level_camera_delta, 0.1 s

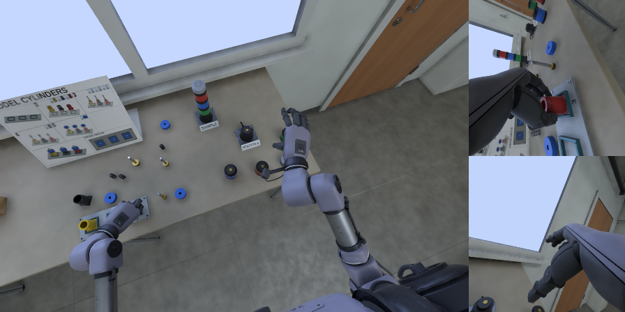R 150 561 313, -13 68 72, 24 -68 69, 96, tips 15 -12 123, 26 105 124, 5 106 125, -16 106 122, -40 102 103. L -398 788 86, -39 83 40, -71 0 -70, 30, tips 15 -23 124, 22 -69 125, 5 -67 125, -12 -43 56, -28 -40 51. Base. Camera 1685, 0 93 36, 100 0 0

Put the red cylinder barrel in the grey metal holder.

R500500500 L500500499500500500486t500499500i500501499m500500499r500500500l500500500 B500500500
